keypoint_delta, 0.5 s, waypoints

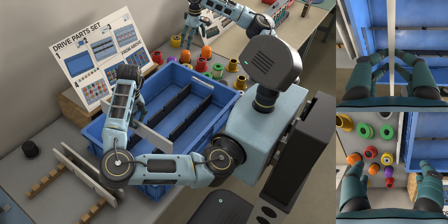R 117 762 1192, 0 100 0, -62 0 -79, 112, tips 19 -66 131, 19 66 131, -19 66 131, -19 -66 131. L -130 797 698, -2 100 -2, 63 3 78, 3, tips 19 9 130, 19 -10 131, -19 -10 131, -19 10 131. Base. Camera 1021, 0 73 68, 100 0 0

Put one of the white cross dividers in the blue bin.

R500500499t500500500i500500500m500500500r500500500 L511608500495499503500499511t500480489i500531480m500531480r500470480 B500500500
